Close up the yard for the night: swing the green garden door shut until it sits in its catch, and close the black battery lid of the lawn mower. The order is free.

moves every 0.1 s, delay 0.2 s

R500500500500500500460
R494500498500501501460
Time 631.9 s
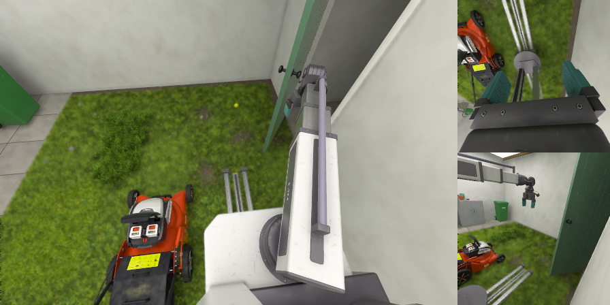C557 R578647401500600500599500511094e571598376

R484500496500502503460
R470500492501503504500
R460499490501504506500
R451499487500505508460
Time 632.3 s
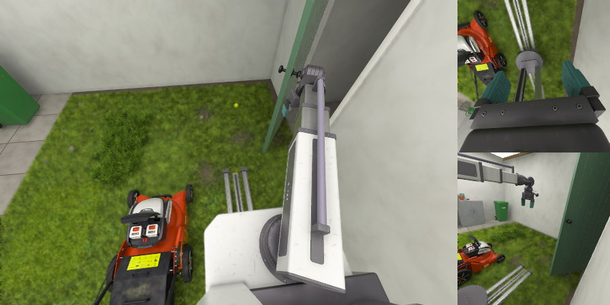C557 R574647399498600500600502509090e570598376

R446499486500505509460
R443498485499505509460
R441497484498505510460
R441497484498504510460
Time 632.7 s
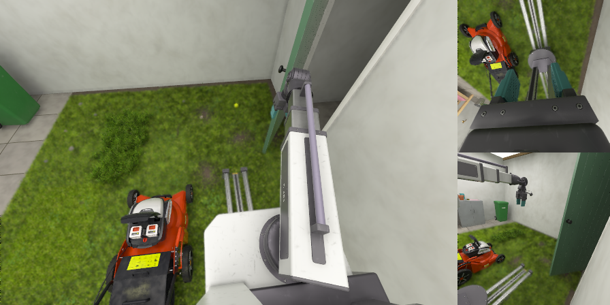C557 R554646394488599501599512502054e558598370

R441496485497504510460
R441496485496503510500
R441495485495503510500
R441495484495503509500
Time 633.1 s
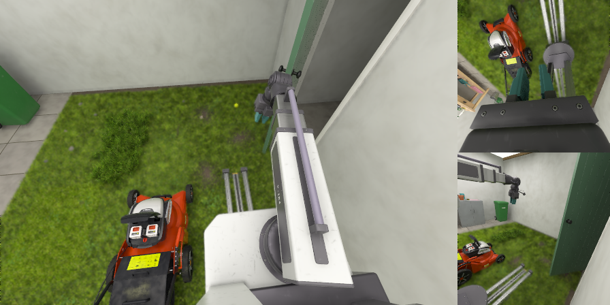C557 R530645388475597499597524495018e543598364

R441494484494503509500
R441494484493502509500
R441493485492501509500
R442493485492501508500
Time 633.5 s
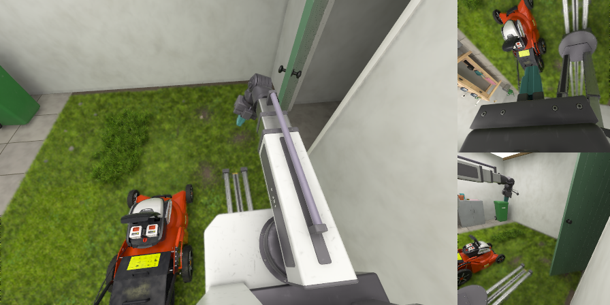C557 R507643382464593493593535489000e529598360

R442492485491501508500
R442492485491501508500
R441491486490501507500
R442491486490501506500
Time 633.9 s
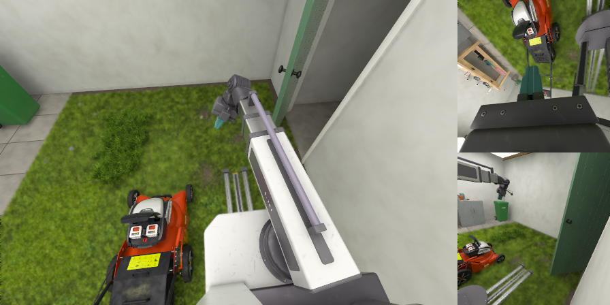C557 R483641376455588483589543483000e514598359

R442491485489501506500
R442490485488500505500
R443490485488500505500
R442490486488500504500
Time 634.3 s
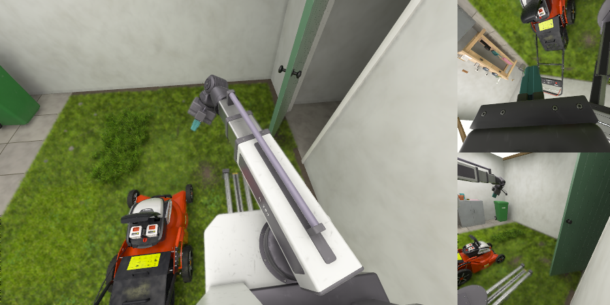C557 R460637369448581472585546476000e497598360

R442489485488500503500
R443489485487500503500
R443488486487500502500
R443488486487500502500
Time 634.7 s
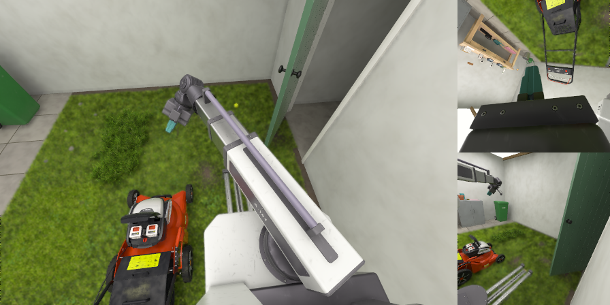C557 R437634363445573459584545468000e479598362

R443488486487500501500
R443487486486500500500
R443487486486500500500
R443487486486500499500
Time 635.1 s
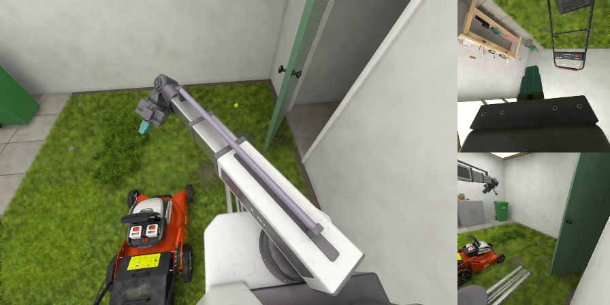C557 R414629357445564447583539461000e459598363

R443487486486500499500
R443487486486500498500
R444486486486500498500
R444486486486499497500
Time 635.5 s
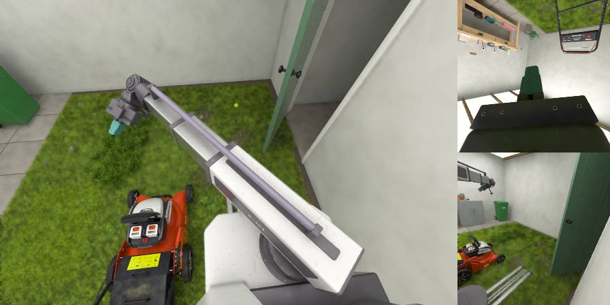C557 R391624351446554435584529454000e438598365

R444486486486499496500
R445486486486499496500
R447487487487499496500
R454488489489499496500
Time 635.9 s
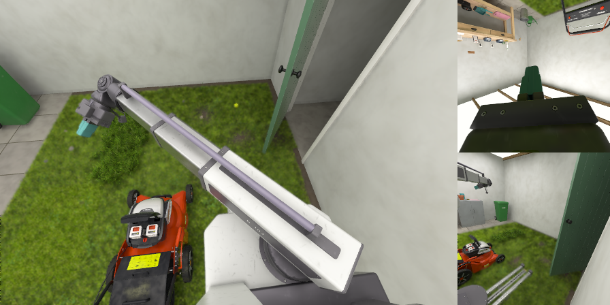C557 R369619345450544425586515451000e415598366

R461490491491499497500
R470492492493500498500
R477493494494500498500
R486495497
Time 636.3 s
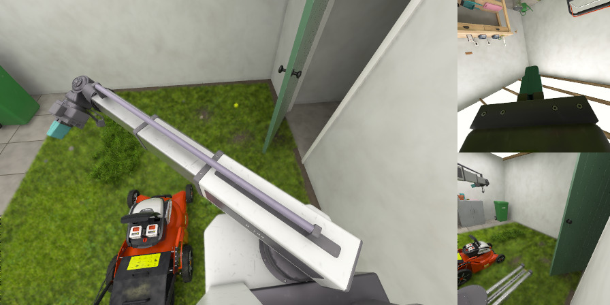C557 R351615341453535419587504451000e396598366

hold
R499499500
R500500500500500500500
R500500500
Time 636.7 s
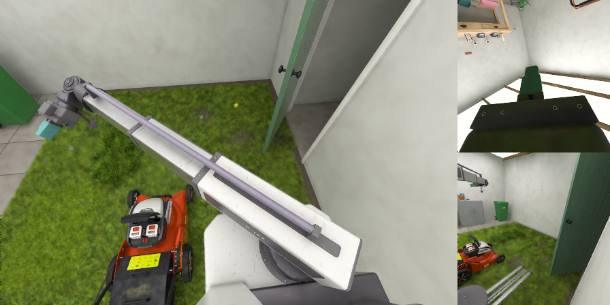C557 R346614340454532417587500451000e389598366

hold
R500502500
R500505500e500505500
R500509500e500509500
R500512500e500513500
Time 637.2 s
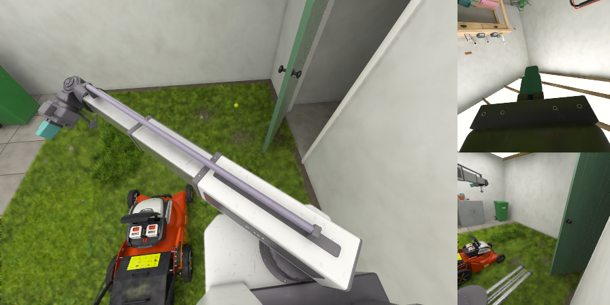C557 R346614340454532417587500451000e389598366

R500516500e500516500
R500519500e500520500
R500523500e500522500
R500526500e500523500
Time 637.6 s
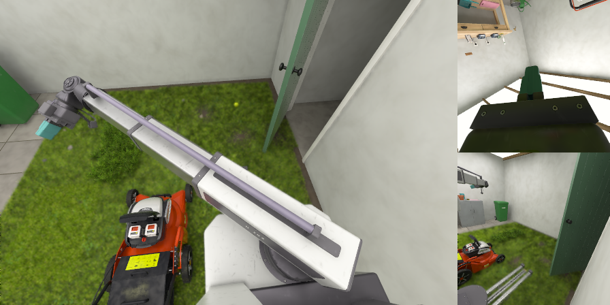C557 R346614340454532417587500451000e389597366

R500529500e500524499
R500529500e500524499
R500529500e500524499
R500527500e500523500
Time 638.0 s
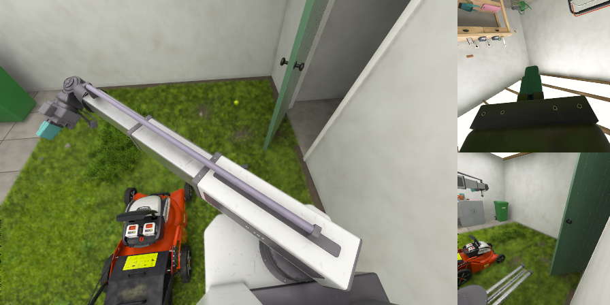C557 R346614340454534418587500451000e389597366

R500527500e500524500
R500526500e500524500
R500528500e500524500
R500528500e500524500
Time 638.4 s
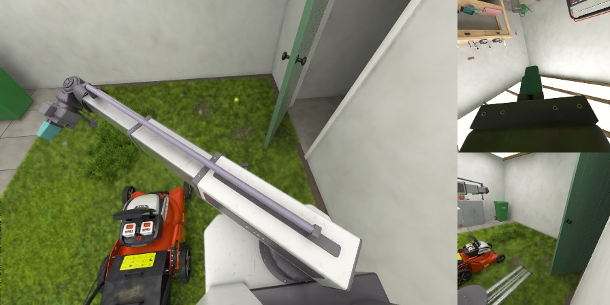C557 R346615340454534418587500451000e389597365

R500527500e500524500
R500527500e500524500
R500527500e500524500
R500526500e500524500
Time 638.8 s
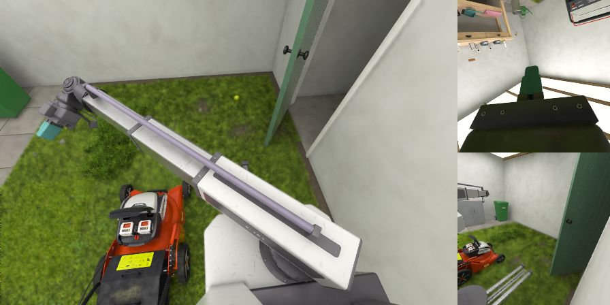C557 R346615340454534418587500451000e389597365

R500526500e500524500
R500527500e500524500
R500527500e500524500
R500528500e500523500
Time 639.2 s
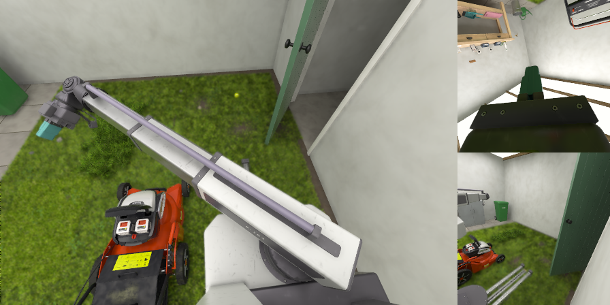C557 R346614340454534418587500451000e389597365

R500528500e500524500
R500526500e500524500
R500526500e500524500
R500526501e500523500
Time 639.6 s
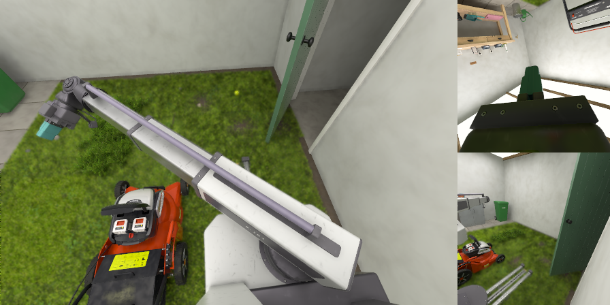C557 R346615340454534418587500451000e389598365

R500528500e500524500
R500528500e500524500
R500527500e500524500
R500527500e500524500
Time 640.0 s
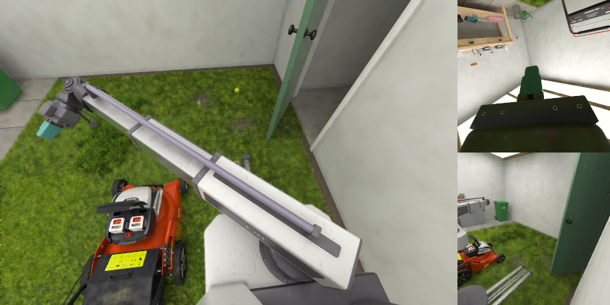C557 R346615340454534418587500451000e389597365

R500527500e500524500
R500527500e500524500
R500527500e500524500
R500527500e500524500
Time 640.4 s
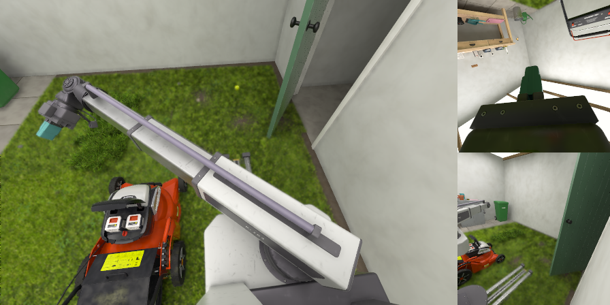C557 R346615340454534418587500451000e389597365

R500526500e500524500
R500527500e500524500
R500526500e500524500
R500524500e500523500
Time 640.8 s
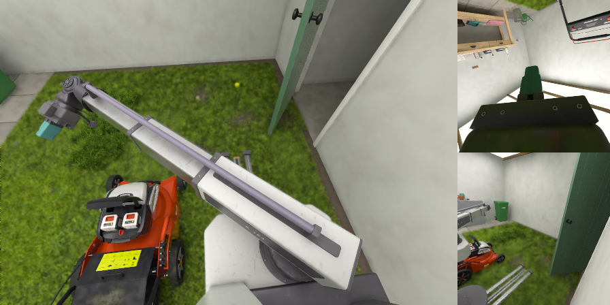C557 R346614340454534418587500451000e389597365

R500520500e501523501
R500516500e501518501
R500512500e500512500
R500508500e500508500
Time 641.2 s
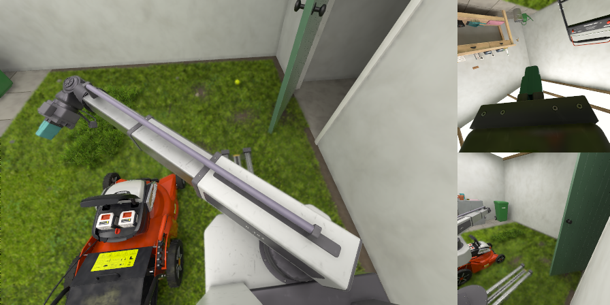C557 R346614340454532417587500451000e389597366

hold
hold
hold
hold
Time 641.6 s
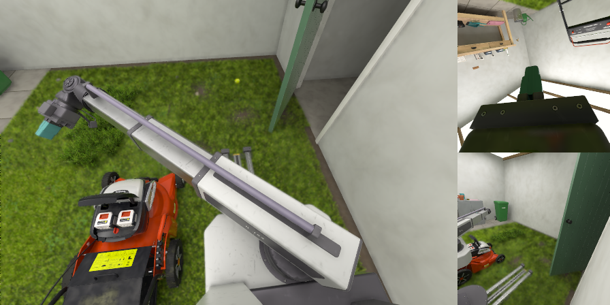C557 R346614340454532417587500451000e389598366

R500502500
R500506500e500506500
R500510500e500510500
R500513500e500513500
R500516500e500516500
R500520500e500520500
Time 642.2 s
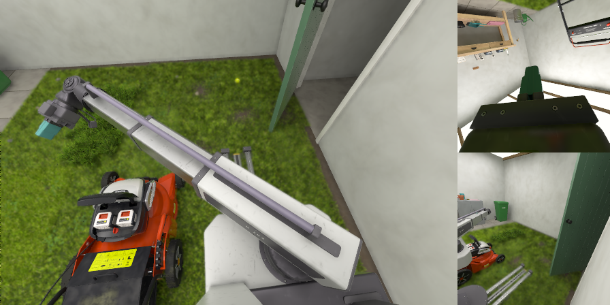C557 R346614340454532417587500451000e389598366

R500523500e500522500
R500526500e500523500
R500528500e500524499
R500530500e500524499
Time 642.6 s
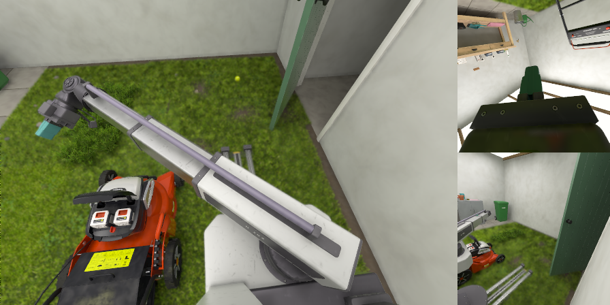C557 R346614340454532417587500451000e389598366

R500529500e500524499
R500528500e500524500
R500527500e500524500
R500527500e500524500
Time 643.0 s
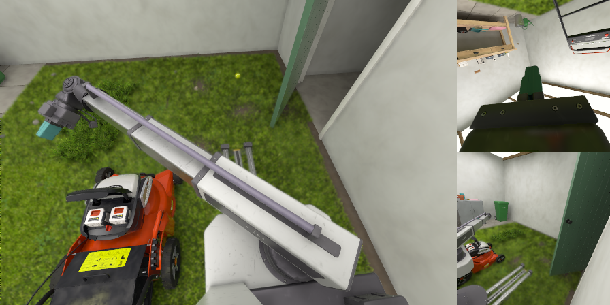C557 R346615340454534418587500451000e389598365

R500527500e500524500
R500527500e500524500
R500527500e500524500
R500527500e500524500
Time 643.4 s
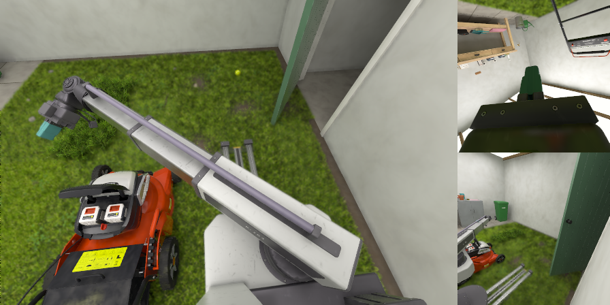C557 R346615340454534418587500451000e389598365

R500527500e500524500
R500527500e500524500
R500526500e500524500
R500527500e500524500
